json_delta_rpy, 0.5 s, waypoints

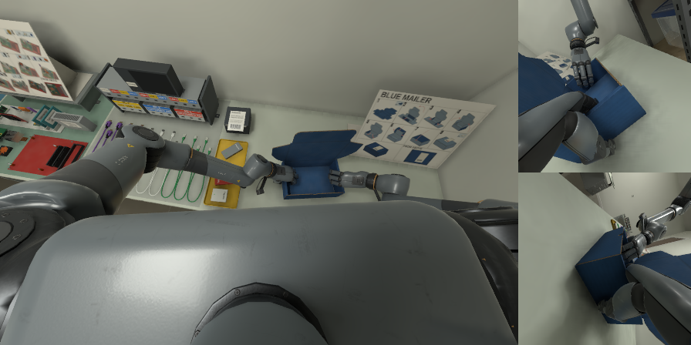R 352 -373 822, 55 9 -83, 0 99 11, 5, tips 18 49 122, 26 70 124, 6 71 124, -15 72 122. L 346 -127 818, 5 -9 -99, 0 100 -10, 36, tips 17 -29 123, 27 -84 125, 6 -80 124, -15 -77 122. Base. Head -3 69. Camera 104 -1 1568, 36 -2 -93, -5 -100 0

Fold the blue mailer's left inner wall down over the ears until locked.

{"right": {"position": {"x": -1.5, "y": -0.9, "z": -8.0}, "rotation": {"roll": -0.1, "pitch": -2.4, "yaw": 0.6}, "grip": 0.00, "thumb": {"thumb_x": 1.0, "thumb_y": 12.5, "thumb_z": -5.7}, "index": {"index_x": 0.0, "index_y": -4.5, "index_z": -0.8}, "middle": {"middle_x": 0.0, "middle_y": -3.7, "middle_z": -1.2}, "ring": {"ring_x": 0.0, "ring_y": -3.2, "ring_z": -0.7}}, "left": {"position": {"x": 0.0, "y": 7.6, "z": -5.3}, "rotation": {"roll": 3.4, "pitch": 0.4, "yaw": 0.0}, "grip": 0.37, "thumb": {"thumb_x": 0.0, "thumb_y": -0.3, "thumb_z": 1.1}, "index": {"index_x": -0.1, "index_y": -0.2, "index_z": 0.0}, "middle": {"middle_x": 0.0, "middle_y": -0.1, "middle_z": 0.0}, "ring": {"ring_x": 0.0, "ring_y": 0.8, "ring_z": -1.0}}}
